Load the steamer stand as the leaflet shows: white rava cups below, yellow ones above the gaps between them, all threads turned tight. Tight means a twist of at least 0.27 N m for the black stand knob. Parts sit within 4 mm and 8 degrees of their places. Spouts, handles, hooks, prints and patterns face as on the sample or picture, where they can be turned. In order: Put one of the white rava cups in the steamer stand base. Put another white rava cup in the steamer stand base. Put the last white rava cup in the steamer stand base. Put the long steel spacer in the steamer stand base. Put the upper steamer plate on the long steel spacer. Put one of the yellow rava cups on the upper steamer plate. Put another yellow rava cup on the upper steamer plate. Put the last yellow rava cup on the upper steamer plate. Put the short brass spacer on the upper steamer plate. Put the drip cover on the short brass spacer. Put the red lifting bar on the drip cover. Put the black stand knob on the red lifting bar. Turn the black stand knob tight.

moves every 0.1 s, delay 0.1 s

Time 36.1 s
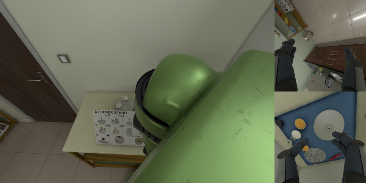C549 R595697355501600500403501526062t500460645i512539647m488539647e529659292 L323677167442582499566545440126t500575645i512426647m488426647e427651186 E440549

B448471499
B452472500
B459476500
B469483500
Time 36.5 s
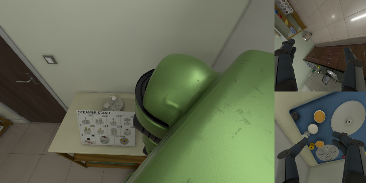C549 R596697356500600500403500524062t500460645i512539647m488539647e531658293 L326675166442581498566546441126t500575645i512426647m488426647e429650185 E440549

B482490500
hold
hold
hold
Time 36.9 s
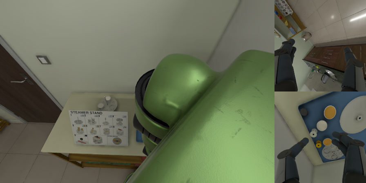C549 R590693354500600500403500525062t500460645i512539647m488539647e522655291 L320671165441581498566546440126t500575645i512426647m488426647e420646184 E440549

hold
hold
hold
hold
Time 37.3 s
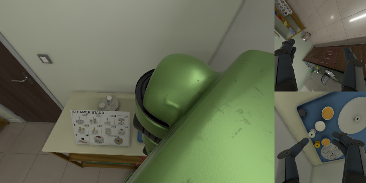C549 R592696355501600500403501525062t500460645i512539647m488539647e526658292 L321676167442582498566545440126t500575645i512426647m488426647e424650185 E440549

hold
hold
hold
hold
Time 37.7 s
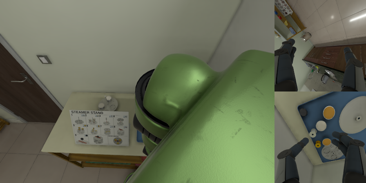C549 R592696355500600500403501525062t500460645i512539647m488539647e524657292 L320674167442581499565546440126t500575645i512426647m488426647e422649185 E440549

hold
hold
hold
R501501500 L501500500
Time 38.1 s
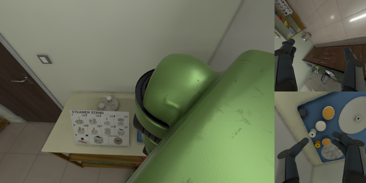C549 R592697355501600500403501525062t500460645i512539647m488539647e524658292 L320675167442581498566546440126t500575645i512426647m488426647e422650185 E440549

R500507500e500507500 L500506500e499507500
R500515500e500516500 L500515500e499515500
R501524499e500524500 L501524499e500524500
R501528499e500528500 L501528499e500528500
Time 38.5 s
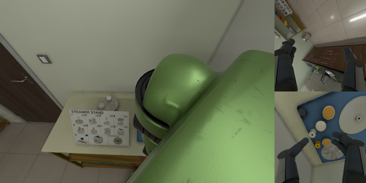C549 R590696353501600500403501525062t500460645i512539647m488539647e522657290 L318674165442581499566546440126t500575645i512426647m488426647e420648183 E440549

R501526499e500528500 L501526499e500528500
R501519499e500521500 L501518499e500521500
hold
hold
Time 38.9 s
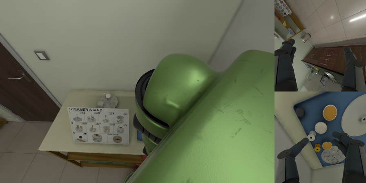C548 R595694358500600500403501525062t500460645i512539647m488539647e528656295 L324673170442581498566546440126t500575645i512426647m488426647e426647188 E440549

hold
hold
R502506500t500495500i500505500m500505500
R503513501t500494500i500506500m500507500
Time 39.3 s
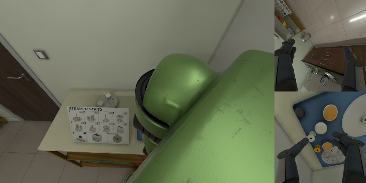C549 R591699356501600500403501524063t500459645i512540647m488539647e524660293 L321677165442581498566546441126t500575645i512426647m488426647e423652184 E440549

R505524501
R507533501
R507537501
R506537500501499500500
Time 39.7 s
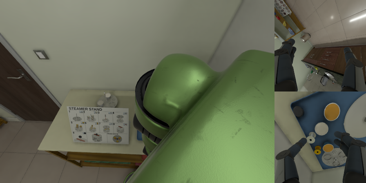C549 R592704357500600499403501524074t500454645i512545647m488545647e524660293 L321677165442581498566546441126t500575645i512426647m488426647e423652184 E440549

R504531500
R502524499
R501514499
R501507499
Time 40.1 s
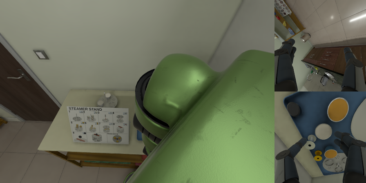C549 R593715357500600500403500523074t500454645i512545647m488545647e524661292 L321677165442581498566546441126t500575645i512426647m488426647e423652184 E440549

hold
hold
hold
hold
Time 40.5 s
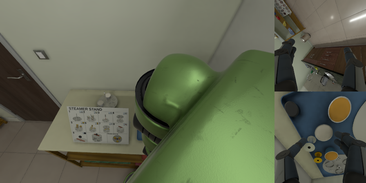C549 R593717357500600500403500523074t500454645i512545647m488545647e524661292 L321677165442581498566546441126t500575645i512426647m488426647e423652184 E440549

hold
R496505499t500505500i500495500m500495500
R492511498
R492518498500500501500t500505500
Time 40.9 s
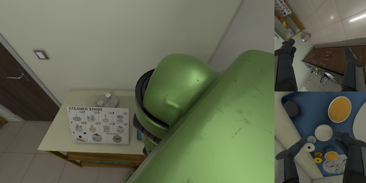C549 R593717357500600500403500523070t500456645i512543647m488543647e523661292 L321677165442581498566546441126t500575645i512426647m488426647e423652184 E440549

R495521498t500505500i500495500m500495500
R498520499t500505500i500495500m500495500
R500517499t500505500i500495500m500495500
R500511500t500505500i500495500m500495500
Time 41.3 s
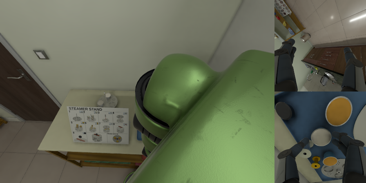C549 R591723356500600500403500523058t500462645i512537647m488538647e523661291 L321677165442581498566546441126t500575645i512426647m488426647e423652184 E440549

Rt500505500i500495500m500495500
Rt500505500i500495500m500495500
Rt500500501i500494500m500495500
Rt500502499i500498499m500498499
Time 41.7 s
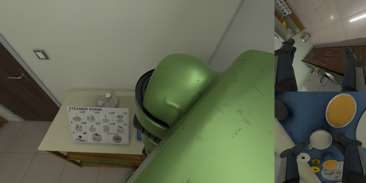C549 R590725356500600500403500523050t500466646i512533647m488534647e523661291 L321677165442581498566546441126t500575645i512426647m488426647e423652184 E440549

Rt500507498i500496499m500496499
Rt500512497i500493498m500493498
Rt500512498i500492499m500492499
Ri500491499m500491499
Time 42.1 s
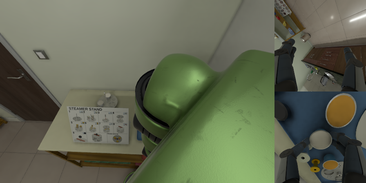C549 R590725356500600500403500523048t500467645i512532647m488533646e523661291 L321677165442581498566546441126t500575645i512426647m488426647e423652184 E440549

hold
R501499499i500491498
R501494500
R500486500
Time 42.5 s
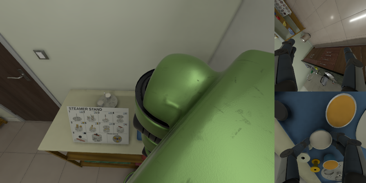C549 R590725356500600500403500523048t500467645i512532647m488533647e523661291 L321677165442581498566546441126t500575645i512426647m488426647e423652184 E440549

R493475503
R483466506500499500500
R467464511500497500500
R451466517500496500500
